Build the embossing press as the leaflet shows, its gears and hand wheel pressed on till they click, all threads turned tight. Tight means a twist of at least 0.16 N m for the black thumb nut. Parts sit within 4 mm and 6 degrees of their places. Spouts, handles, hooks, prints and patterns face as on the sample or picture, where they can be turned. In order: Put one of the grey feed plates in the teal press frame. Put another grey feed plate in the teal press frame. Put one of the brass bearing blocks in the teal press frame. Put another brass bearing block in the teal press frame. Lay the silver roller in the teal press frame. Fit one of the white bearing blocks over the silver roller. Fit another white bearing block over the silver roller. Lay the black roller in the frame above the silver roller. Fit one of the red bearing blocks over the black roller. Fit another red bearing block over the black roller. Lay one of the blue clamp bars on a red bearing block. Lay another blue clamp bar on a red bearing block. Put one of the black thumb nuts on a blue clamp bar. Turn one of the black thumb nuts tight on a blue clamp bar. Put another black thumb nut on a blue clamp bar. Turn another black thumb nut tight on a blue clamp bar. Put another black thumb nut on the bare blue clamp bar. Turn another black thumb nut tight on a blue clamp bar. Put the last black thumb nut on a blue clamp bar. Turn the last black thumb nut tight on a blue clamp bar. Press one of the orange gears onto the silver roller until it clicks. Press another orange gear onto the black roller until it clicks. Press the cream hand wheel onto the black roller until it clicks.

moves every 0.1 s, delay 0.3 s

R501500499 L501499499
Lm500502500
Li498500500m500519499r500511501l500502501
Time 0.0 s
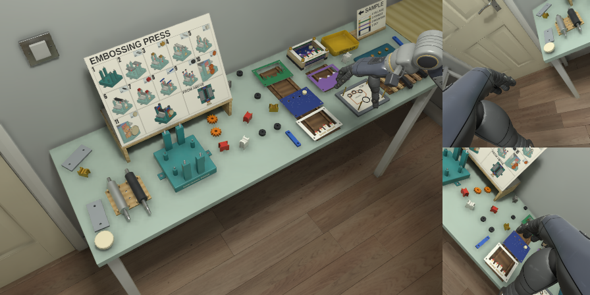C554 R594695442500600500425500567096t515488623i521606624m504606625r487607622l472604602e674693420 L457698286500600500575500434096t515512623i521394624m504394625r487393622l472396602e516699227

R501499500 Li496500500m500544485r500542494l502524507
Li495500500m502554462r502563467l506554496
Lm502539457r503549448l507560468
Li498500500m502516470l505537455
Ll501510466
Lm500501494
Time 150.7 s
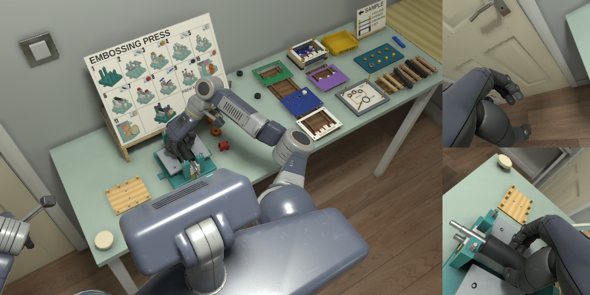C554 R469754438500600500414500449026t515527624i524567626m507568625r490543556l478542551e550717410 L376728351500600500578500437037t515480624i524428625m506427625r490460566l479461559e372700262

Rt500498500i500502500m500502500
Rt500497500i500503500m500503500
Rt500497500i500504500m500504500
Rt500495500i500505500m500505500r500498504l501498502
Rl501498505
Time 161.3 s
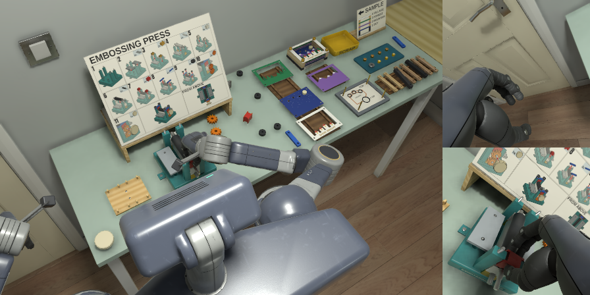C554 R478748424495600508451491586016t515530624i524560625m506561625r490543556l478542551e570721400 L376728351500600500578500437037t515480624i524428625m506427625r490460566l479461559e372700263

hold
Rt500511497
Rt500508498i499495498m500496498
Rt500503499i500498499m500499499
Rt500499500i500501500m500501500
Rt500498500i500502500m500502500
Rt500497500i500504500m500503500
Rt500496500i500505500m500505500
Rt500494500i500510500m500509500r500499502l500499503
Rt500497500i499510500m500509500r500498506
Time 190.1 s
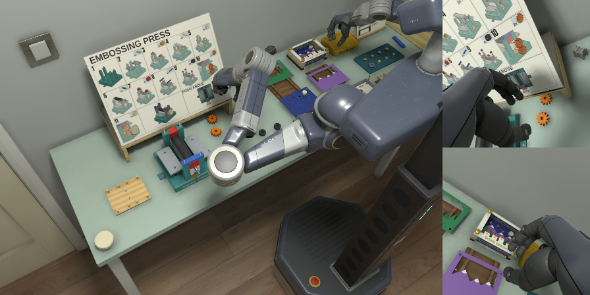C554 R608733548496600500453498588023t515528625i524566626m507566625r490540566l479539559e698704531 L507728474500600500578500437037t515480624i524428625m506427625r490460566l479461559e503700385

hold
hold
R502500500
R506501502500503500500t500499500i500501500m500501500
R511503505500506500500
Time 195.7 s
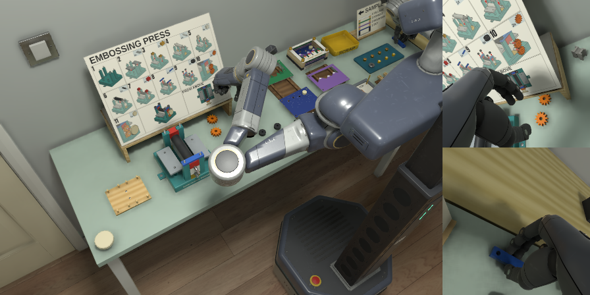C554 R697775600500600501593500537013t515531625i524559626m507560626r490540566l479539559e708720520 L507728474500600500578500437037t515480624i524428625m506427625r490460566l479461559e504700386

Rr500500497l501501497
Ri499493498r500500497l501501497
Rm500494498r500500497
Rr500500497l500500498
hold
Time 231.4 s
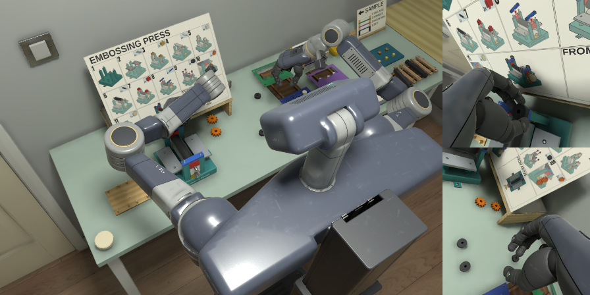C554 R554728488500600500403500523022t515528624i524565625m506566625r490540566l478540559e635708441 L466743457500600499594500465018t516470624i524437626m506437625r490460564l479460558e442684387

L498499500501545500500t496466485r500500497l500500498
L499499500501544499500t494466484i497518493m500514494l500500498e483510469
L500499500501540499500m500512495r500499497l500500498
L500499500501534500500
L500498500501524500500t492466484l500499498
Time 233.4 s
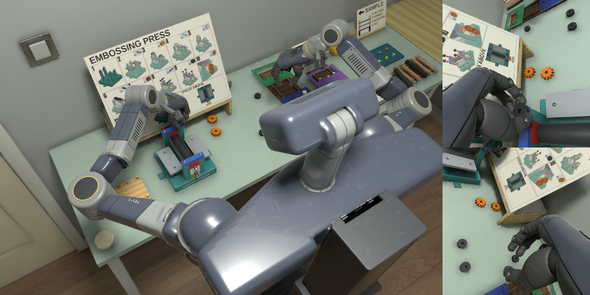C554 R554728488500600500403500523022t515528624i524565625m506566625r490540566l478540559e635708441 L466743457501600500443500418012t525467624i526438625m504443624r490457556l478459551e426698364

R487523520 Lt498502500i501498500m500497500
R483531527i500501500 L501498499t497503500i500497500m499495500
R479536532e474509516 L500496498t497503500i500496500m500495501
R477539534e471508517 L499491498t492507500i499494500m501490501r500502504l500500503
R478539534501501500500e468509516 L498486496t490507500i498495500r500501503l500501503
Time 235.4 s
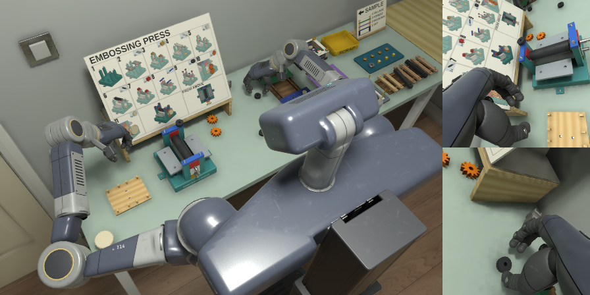C554 R535768518500600500403500524037t515520624i524573625m506573625r490540566l478540559e608719454 L424729415500600501449501414033t515477624i524429626m506429626r490460566l478461559e421698320

L491499488
L496499494
hold
hold
hold
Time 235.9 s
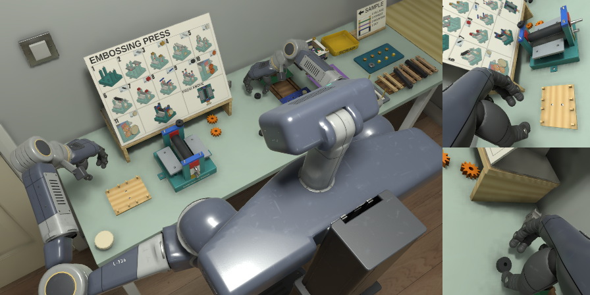C554 R535768518500600500403500524037t515520624i524573625m506573625r490540566l478540559e608720454 L411728401501600500452501412033t515477624i524429626m506429626r490460566l478461559e423699312

hold
hold
R501499499 L502499500
hold
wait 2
R502503499 L501499499
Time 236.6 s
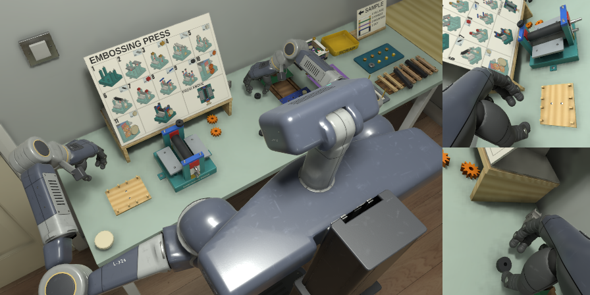C554 R535768518500600500403500524037t515520624i524573625m506573625r490540566l478540559e608720454 L411728401500600500452500413033t515477624i524429626m506429626r490460566l478461559e423699312

R502507500
R502511500
R501512499
R501510499
R501507500
hold
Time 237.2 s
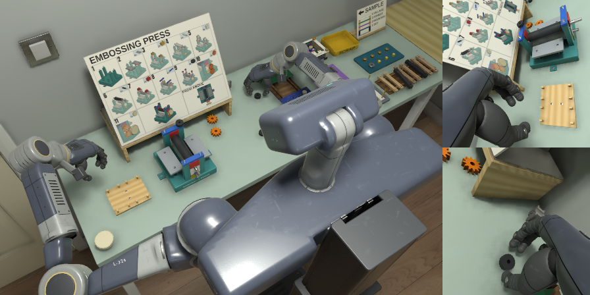C554 R536772518500600500403500524037t515520624i524573625m506573625r490540566l478540559e608721453 L411728401500600500452500412033t515477624i524429626m506429626r490460566l478461559e423699312

hold
hold
Rt500506500i500495500m500495500
hold
Rt500505500i500495500m500495500
Rt500504500i500495500m500495500
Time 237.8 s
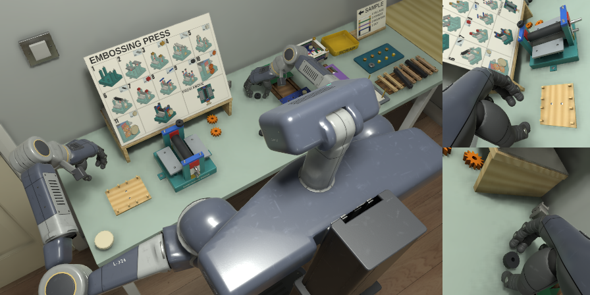C554 R536774518500600500403500524037t515521624i524573625m506573625r490540566l478540559e607723453 L411728401500600500452500412033t515477624i524429626m506429626r490460566l478461559e423699312

Rt500504500i500495500m500495500
Rt500504500i500495500m500495500
Rt500499500i500497500m500495500
Rt500503499i499499499m500499499
Rt501511497i499496499m500497498r500501499l501500499
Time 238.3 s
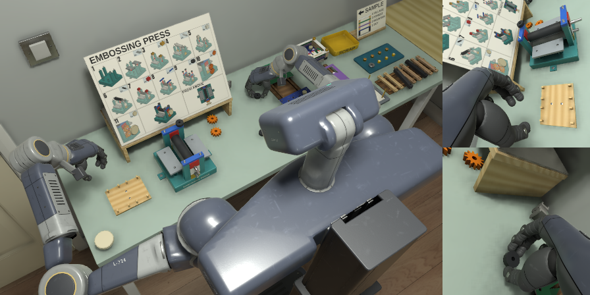C554 R536774518500600500403500524021t515528625i524565625m506564626r490540566l478540559e607723453 L411728401500600500452500412033t515477624i524429626m506429626r490460566l478461559e423699312

Rt501518495i499494498m500495497r500500497l501500497
Rt501518495i499492498m500493497r500500497
Ri499491497m500492497r500500497l501500497
Rr500500497
Rm499492497l501501498
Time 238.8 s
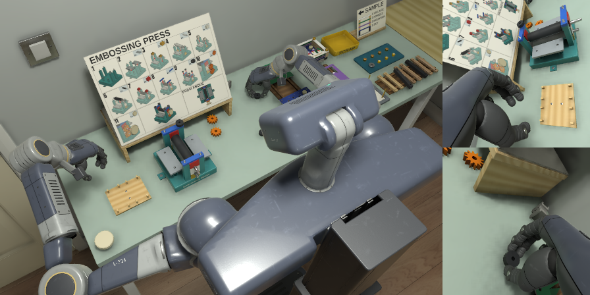C554 R536774518500600500403500524018t515530624i524564625m506563625r490540564l479540558e607723453 L411728401500600500452500412033t515477624i524429626m506429626r490460566l478461559e423699312

Rr500500497l500500498
R501498499
R501496499t502516495r500501497l500500498
R502488496
R505477491e512491499
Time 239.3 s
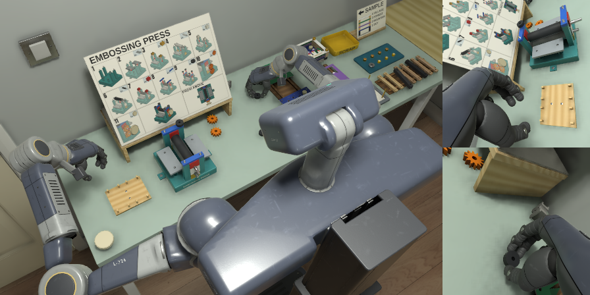C554 R536774518500600500403500524018t515530624i524563625m506562625r490540559l479540554e607723453 L411728401500600500452500412033t515477624i524429626m506429626r490460566l478461559e423699312

R511469482r500501499l500501499e522490495
R518464472e530492489
R519469470e529495487
R514478477r499501499l500501499
R508488486
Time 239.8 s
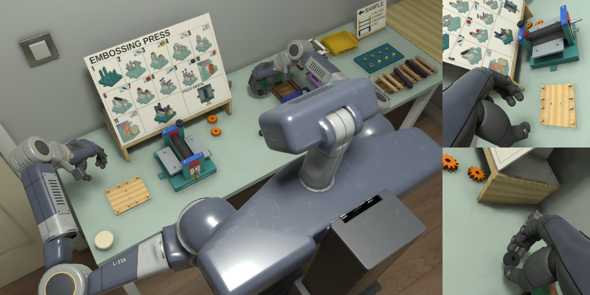C554 R539764513500600501403500524018t515530624i524563625m506562625r490541557l478541552e613720451 L411728401500600500452500413033t515477624i524429626m506429626r490460566l478461559e423699312

hold
hold
hold
hold
B499503500
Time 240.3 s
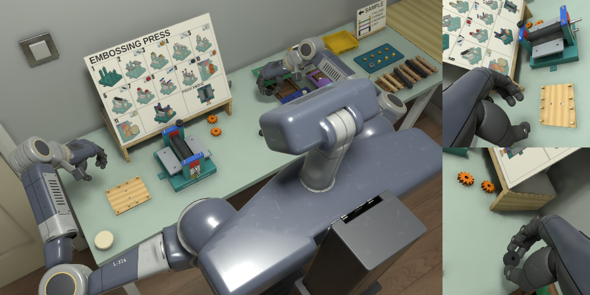C554 R544755504500600500403500524018t515530624i524563625m506562625r490542556l478542551e623718447 L411728401500600500452500412033t515477624i524429626m506429626r490460566l478461559e423699312

B497512500
B494525500
B491537500
B488547500
B486554500
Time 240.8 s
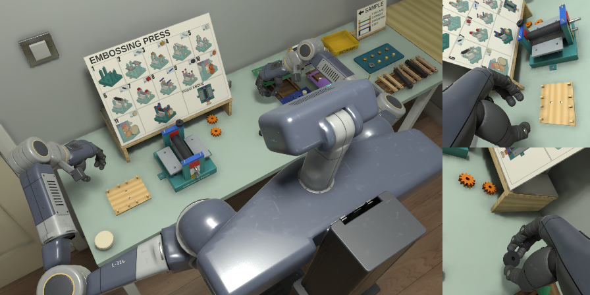C554 R543756502500600500403500524018t515530624i524563625m506562625r490542556l478542551e622718445 L410728399500600500452500413033t515477624i524429626m506429626r490460566l478461559e422699310

L500499499500500500500 B486558500
B486559500
B486557500
L501500500 B487552499
B489544500
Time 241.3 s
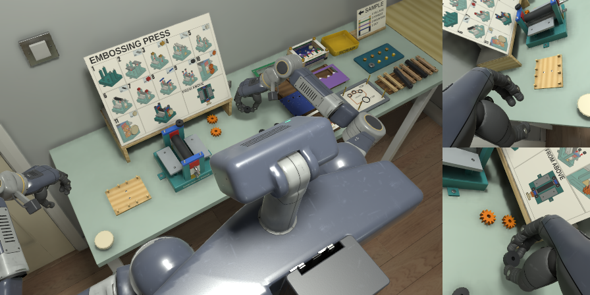C554 R521755481500600500403500524018t515530624i524563625m506562625r490542556l478542551e603718426 L388728378500600500452500412033t515477624i524429626m506429626r490460566l478461559e403699291

B492533500
B494521500
B497509500
hold
hold
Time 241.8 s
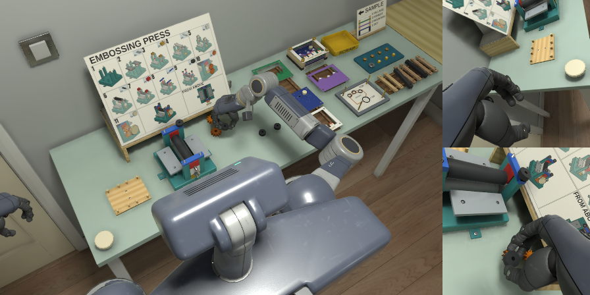C554 R503755463501600501403500524018t515530624i524563625m506562625r490542556l478542551e583718407 L370728360501600500452501412033t515477624i524429626m506429626r490460566l478461559e383699272

hold
hold
hold
hold
hold
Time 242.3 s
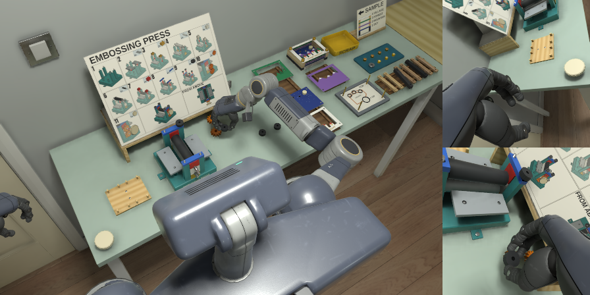C554 R503756463500600500403500524018t515530624i524563625m506562625r490542556l478542551e582718405 L370728360500600500452500413033t515477624i524429626m506429626r490460566l478461559e382699270

hold
R498495499500499500500
R494488497
R488478496500497500500
R482469494500496500500
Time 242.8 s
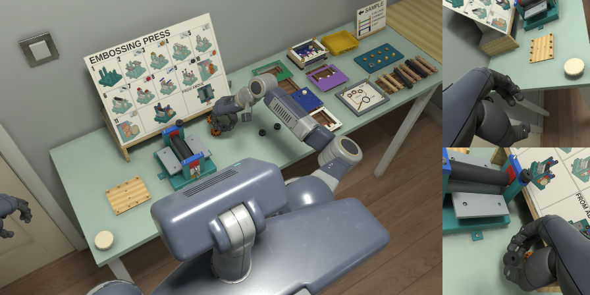C554 R503755462500600500403500524018t515530624i524563625m506562625r490542556l478542551e582718405 L370728360500600500452500413033t515477624i524429626m506429626r490460566l478461559e382699270

R474462493500495500500t500516495i498491497m500493497r500501500e484477517
R468459491500493500500e479473519
R461465489500493500500e473478518
R455476487500493500500e467483517
R449488487500493500500e461489515
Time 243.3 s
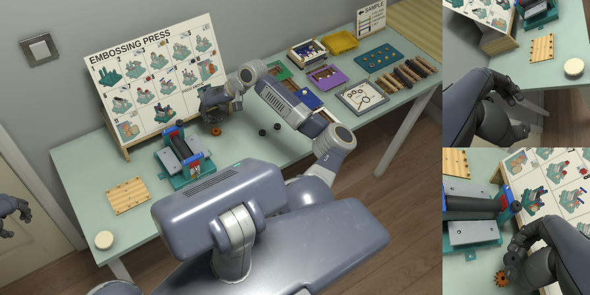C554 R493740460500600500401500517018t515530624i524563625m506562625r490542556l478542551e577711410 L370728360500600500452500413033t515477624i524429626m506429626r490460566l478461559e382699270

R447497486500493501500e459495512
R451506487500494501500e462499508
R460512489500495500500e466502505
R472514491500497500500e476505502
R483514494501498501500e487506500
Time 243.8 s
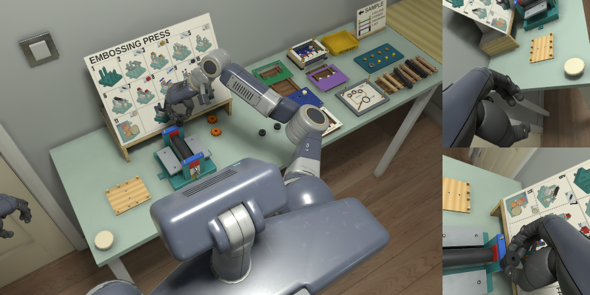C554 R466732453500600500400500503017t514530624i524563625m506562625r490543556l478542551e559703419 L370728360500600500452500413033t515477624i524429626m506429626r490460566l478461559e382699270

R493511497
R499507500t503516495
hold
R502501499
hold
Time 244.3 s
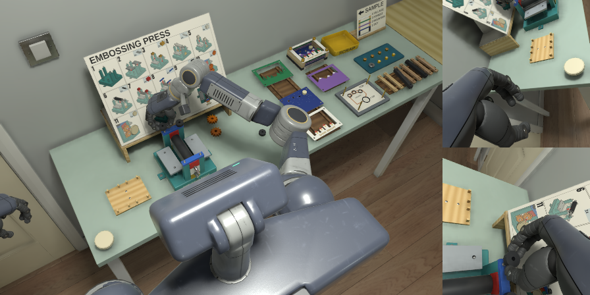C554 R454739450500600500400500498017t514530624i524563625m506562625r490543556l478542551e548704420 L370728359500600500452500413033t515477624i524429626m506429626r490460566l478461559e382699270

hold
R502500500499500500500
R502502501498500500500
R502504501498500500500
R502505500498500500500
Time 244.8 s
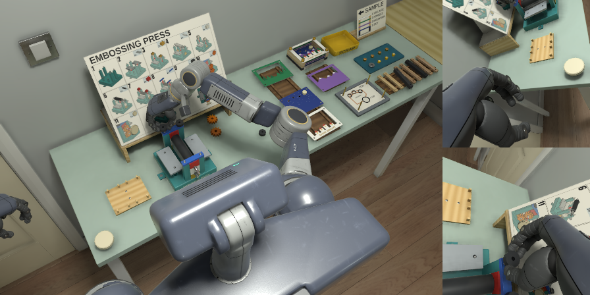C554 R454739450500600500400500498018t515530624i524563625m506562625r490543556l478542551e548705420 L370728359500600500452500413033t515477624i524429626m506429626r490460566l478461559e382699270

R502504500
R502503500
hold
Rt500516495m500494498
R501501500
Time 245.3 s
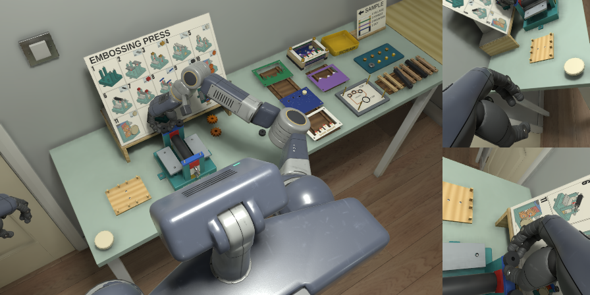C554 R454742451500600497400500498018t516530624i524563625m506562625r490543556l478542551e547707420 L370728359500600500452500413033t515477624i524429626m506429626r490460566l478461559e382699270

hold
R501501499500502500500
R501501499500512500500
R502501500500523500500
R502501499500533500500
R502501499500541500500e507509497
R502501499500546500500e492524495
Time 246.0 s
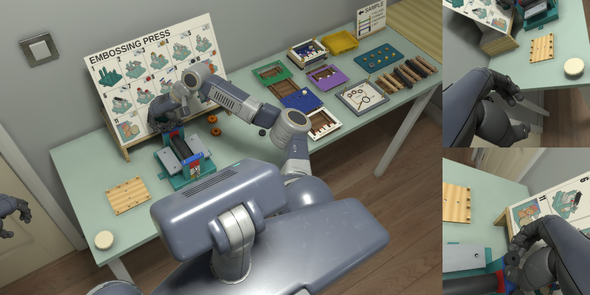C554 R454742450500600497400500506018t515530624i524563625m506562625r490543556l478542551e549707420 L370728359500600500452500413033t515477624i524429626m506429626r490460566l478461559e382699270

R501501499500550500500e477531493
R501501499501549500500
R501501499501543500500
R501501499500531500500t504516495
R502501499500515500500
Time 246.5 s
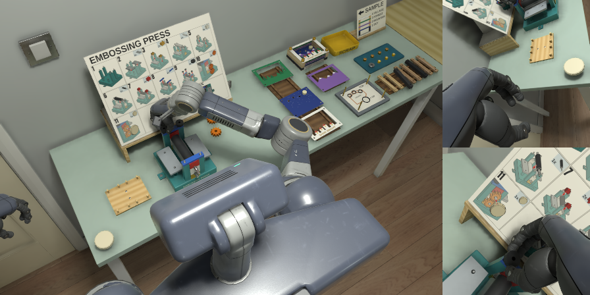C554 R455742450498600498433500574017t513530624i524563625m506562625r490543556l478542551e548715418 L370728359500600500452500412033t515477624i524429626m506429626r490460566l478461559e382699270

hold
hold
Rt503513496i498492498m500495498
Rt501505499i499497499m500498499
Rt500499500i500501500m500501500
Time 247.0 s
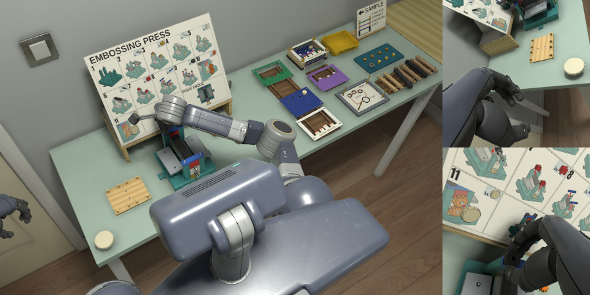C554 R455742450497600500472499596017t514530624i524563625m506562625r490543556l478542551e539715418 L370728359500600500452500413033t515477624i524429626m506429626r490460566l478461559e382699270

Rt500498500i500502500m500502500
Rt500497500i500503500m500503500
R501500500t500497500i500503500m500504500
hold
Rt500498500m500503500r500500503l501498502
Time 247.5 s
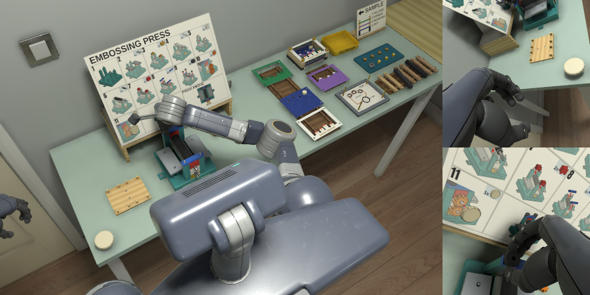C554 R455742450497600500472499596022t514528624i524566625m506564625r490543556l478542551e539715418 L370728359500600500452500413033t515477624i524429626m506429626r490460566l478461559e382699270

R501499499t501499500i500501500r500499504l500499503
R500499500500500499500t501499500r500498507l501498505
R499500500500498497500r500499504
R500500500500481498500r500501503l500500502
R501500499500460499500r500500502l500500502
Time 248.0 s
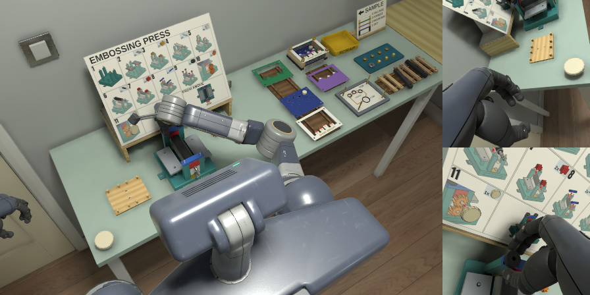C554 R455742450497600500472500596028t514525624i524569625m506569625r490542559l478541553e539715418 L370728359500600500452500413033t515477624i524429626m506429626r490460566l478461559e382699270

R502500500500451501500r500500502e527504499
R502499500500450501500
R501499500500452501500r500499501l500500502e510495501
R500499499500453501500r500499501
R501499500500452501500r500499501l501500501
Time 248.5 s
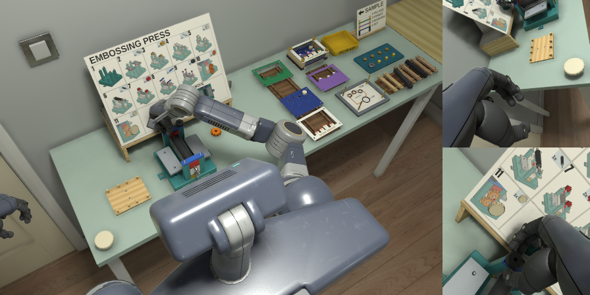C554 R454743450501600499424501565029t515525624i524569625m506569625r490541564l478539558e546716418 L370728359500600500452500413033t515477624i524429626m506429626r490460566l478461559e382699270

R501499499500451501500
R500499498500462501500
R497500498500482501500
R495500493
R496499486t500501500
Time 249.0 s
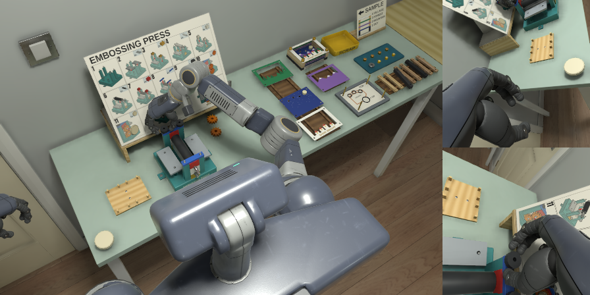C554 R454743450501600499402500481029t515525624i524569625m506569625r490540566l479539559e542713419 L370728360500600500452500412033t515477624i524429626m506429626r490460566l478461559e382699270

R492500484501500500500e500500500
R486500488t502506500
R482500496t501508499
R483500506t499509499
R490500515t496507499
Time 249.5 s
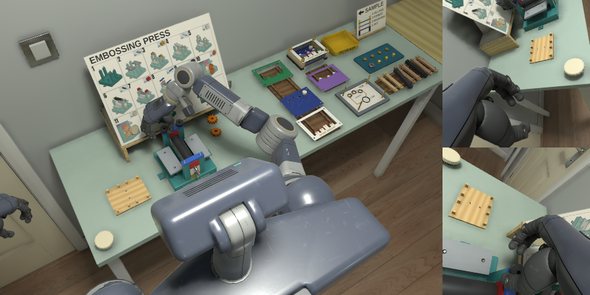C554 R451743445500600500404500473036t516518625i524569625m506569625r490540566l479539559e539712419 L370728360500600500452500413033t515477624i524429626m506429626r490460566l478461559e382699270

R499500519
R509500517t495499500
R517500511t496496501
R520500502t498494501
R519500492t500492501
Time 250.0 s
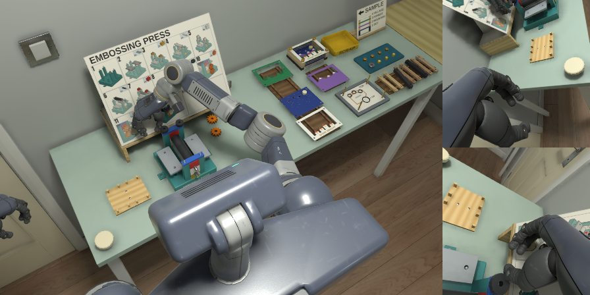C554 R445743450500600500404500473023t516531623i524569625m506569625r490540566l479539559e531709419 L369728359500600500452500412033t515477624i524429626m506429626r490460566l478461559e382699270

R513500485t503492501
R505500480t507494501
R495500481t509499501e502503499
R486500486t508503500e492498500
R482500495t505506500e484495500
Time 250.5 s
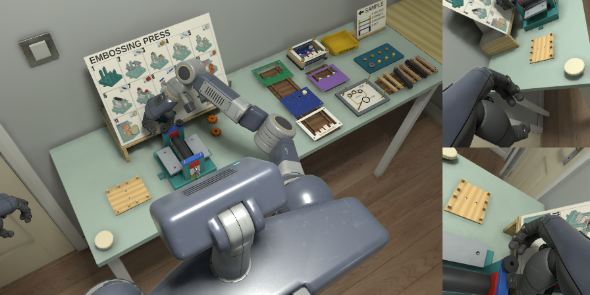C554 R452743449500600500404500473033t509521624i524569625m506569625r490540566l479539559e538711419 L370728360500600500452500413033t515477624i524429626m506429626r490460566l478461559e382699270

R482500505t502508499e480492500
R489499513t498508499
R498499518t494506499
R508500517t492502500
R517500513t492498501
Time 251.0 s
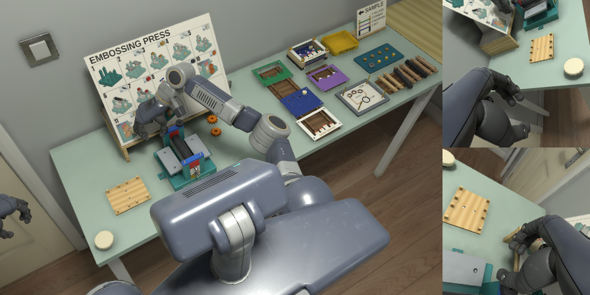C554 R445743446501600500404500473031t523523624i524569625m506569625r490540566l479539559e534710419 L370728359500600500452500412033t515477624i524429626m506429626r490460566l478461559e382699270

R521501504500500500500t494494501
R521501493t497490502
R514500485t501489502
R505500479t506491502
R495500480t508497501
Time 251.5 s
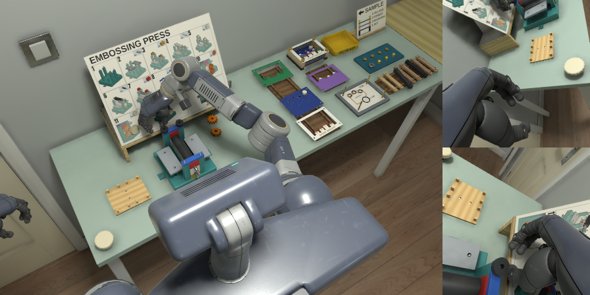C554 R450743452500600500404500473023t509531623i524569625m506569625r490540566l479539559e534709419 L370728360500600500452500413033t515477624i524429626m506429626r490460566l478461559e382699270

R486500487t508502500
R482500496t506506500
R482500505t502509499
R488500513t497511499
R498500518t494508499
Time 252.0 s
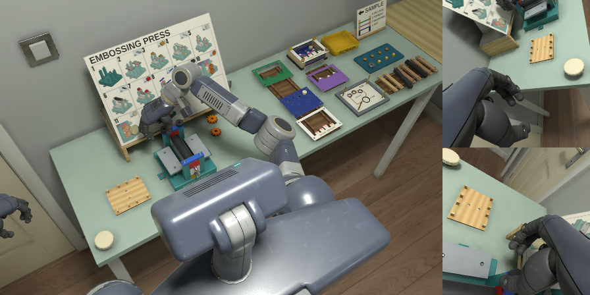C554 R449743445501600500404500473039t518515625i524569625m506569625r490540566l479539559e538712418 L370728359500600500452500413033t515477624i524429626m506429626r490460566l478461559e382699270

R509501518t492503499e498492502
R517501512t492498500
R521500504t493494501
R521501493t497490502
R517500489t501489502
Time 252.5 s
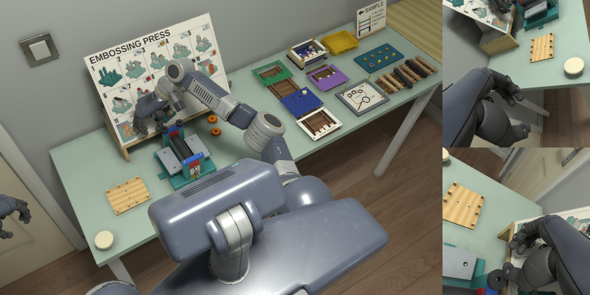C554 R446743452500600500404500473021t517533622i524569625m506569625r490540566l479539559e531709419 L369728359500600500452500412033t515477624i524429626m506429626r490460566l478461559e382699270

R512500492t506491502
R507500497t506496501
Rt503500500
Rt502502500
Rt501503500
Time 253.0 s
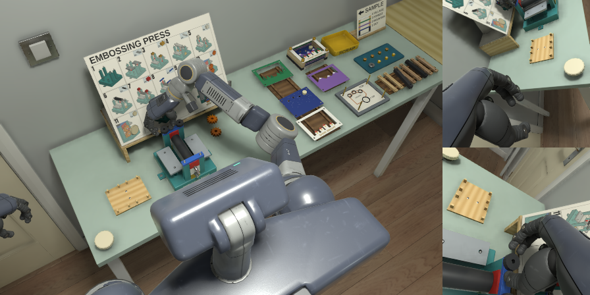C554 R454743450500600500404500473032t513522624i524569625m506569625r490540566l479539559e539712419 L370728359500600500452500413033t515477624i524429626m506429626r490460566l478461559e382699270

hold
R501499499
R499499499
R497500494
R496500485
R492499482
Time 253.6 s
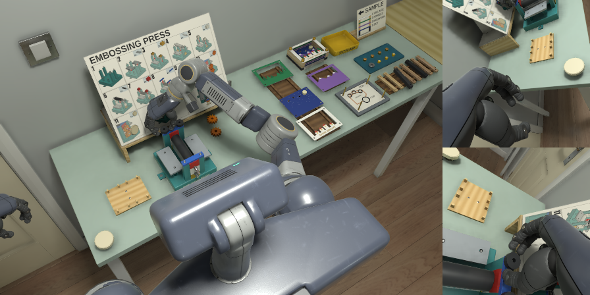C554 R454743450500600500404500473030t515524625i524569625m506569625r490540566l479539559e539712419 L370728359500600500452500413033t515477624i524429626m506429626r490460566l478461559e382699270

R485499486t501504499
R480499495
R480500507t499505499
R488500516t498503499e481487501
R499500521
